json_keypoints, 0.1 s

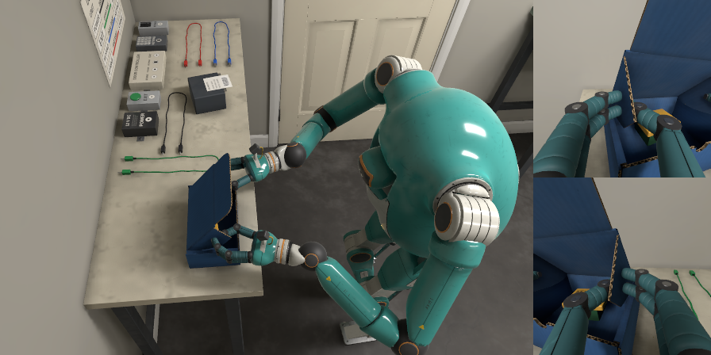R 574 -50 115, 96 28 -1, 28 -96 -3, 0, tips 0 -9 146, 12 7 146, -12 7 145. L 576 144 114, 96 -29 -2, -29 -96 4, 0, tips 0 9 145, 12 -8 146, -12 -7 146. Base. Camera 520 691 1047, -7 -62 -78, -100 10 1
{"right": {"points": [459.1, -83.7, 116.8, 571.4, -40.1, 115.7, 577.0, -59.3, 115.0], "thumb": [0.0, -8.9, 145.7], "index": [11.5, 7.2, 146.3], "middle": [-11.5, 7.1, 145.3]}, "left": {"points": [461.1, 179.1, 117.0, 573.0, 134.7, 114.9, 578.8, 153.8, 114.1], "thumb": [0.0, 8.8, 145.2], "index": [11.5, -7.6, 145.9], "middle": [-11.5, -6.9, 145.5]}, "base": [0.0, 0.0, 0.000]}

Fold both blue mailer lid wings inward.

{"right": {"points": [459.4, -83.1, 115.2, 571.5, -39.1, 113.6, 577.2, -58.3, 113.0], "thumb": [0.0, -10.9, 145.7], "index": [11.5, 9.2, 146.3], "middle": [-11.5, 8.1, 145.3]}, "left": {"points": [461.9, 178.5, 116.6, 573.7, 133.6, 114.4, 579.5, 152.7, 113.7], "thumb": [0.0, -3.2, 138.7], "index": [11.5, 0.1, 142.8], "middle": [-11.5, 1.1, 142.7]}, "base": [0.1, -0.2, 0.000]}
